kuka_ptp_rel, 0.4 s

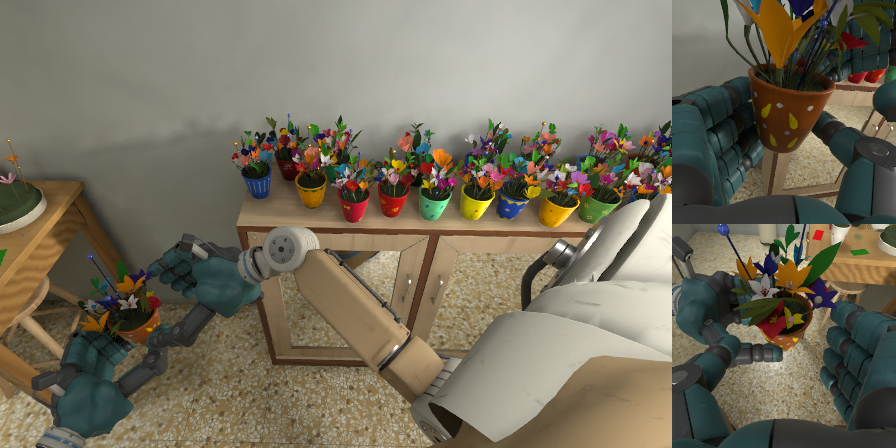R joints 5 8 103 54 -66 39, 553 -97 983, 54 68 -49, 78 -62 0, 98, tips 0 -64 180, 43 60 183, 14 60 183, -14 60 183, -43 60 183. L joints 15 -3 58 100 -53 -13, 588 -35 918, 54 -84 -3, -83 -53 16, 56, tips 0 42 180, 43 -39 183, 14 -39 183, -14 -39 183, -43 -39 183. Torso joints 652. Camera 79 -57 1554, 51 -50 -70, -69 -72 0

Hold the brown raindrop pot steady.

R: PTP_REL {A1 3.16, A2 17.02, A3 1.58, A4 11.53, A5 -6.39, A6 -4.40}
R: GRIP(98.6)
L: PTP_REL {A1 0.30, A2 0.11, A3 -0.52, A4 0.28, A5 -0.02, A6 -0.18}
L: GRIP(41.4)
